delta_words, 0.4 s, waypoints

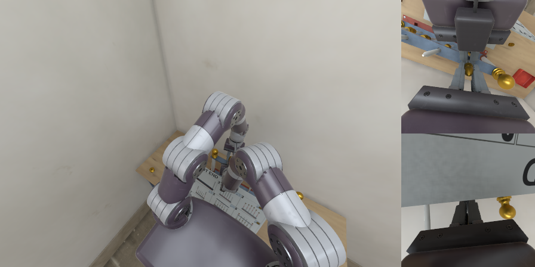R 164 715 390, 19 62 76, -97 0 24, 9. L 168 679 405, -4 99 -13, -93 1 37, 19. Base. Camera 972, 0 76 65, 100 0 0

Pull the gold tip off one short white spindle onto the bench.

R tipaway 0 close 9 L up 8 tipaway 0 close 19 B501500500
